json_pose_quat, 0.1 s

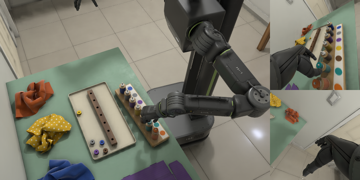R 494 -281 248, 0 0 -100, 100 0 0, 81, tips 13 -10 103, 18 89 104, 3 90 105, -11 90 102, -24 88 86. L 368 372 106, 0 0 -100, -83 55 0, 19, tips 13 -17 104, 13 -61 105, 6 -37 55, -9 -35 49, -19 -34 44. Base. Camera 594 910 1065, -18 -58 -79, -96 29 0
{"right": {"position": [0.494, -0.281, 0.248], "rotation": [0.001, -0.707, -0.707, 0.001], "gripper": 0.081, "thumb": [0.013, -0.010, 0.103], "index": [0.018, 0.089, 0.104], "middle": [0.003, 0.090, 0.105], "ring": [-0.011, 0.090, 0.102], "little": [-0.024, 0.088, 0.086]}, "left": {"position": [0.368, 0.372, 0.106], "rotation": [0.002, 0.474, -0.881, 0.000], "gripper": 0.019, "thumb": [0.013, -0.017, 0.104], "index": [0.013, -0.061, 0.105], "middle": [0.006, -0.037, 0.055], "ring": [-0.009, -0.035, 0.049], "little": [-0.019, -0.034, 0.044]}, "base": [0.000, 0.000, 0.000]}

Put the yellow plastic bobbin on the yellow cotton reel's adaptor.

{"right": {"rotation": [0.000, -0.707, -0.707, 0.000]}, "left": {"position": [0.389, 0.345, 0.123], "rotation": [0.002, 0.436, -0.900, 0.000], "gripper": 0.022, "thumb": [0.013, -0.016, 0.104], "index": [0.013, -0.063, 0.105], "middle": [0.006, -0.037, 0.060], "ring": [-0.009, -0.034, 0.054], "little": [-0.018, -0.034, 0.047]}}
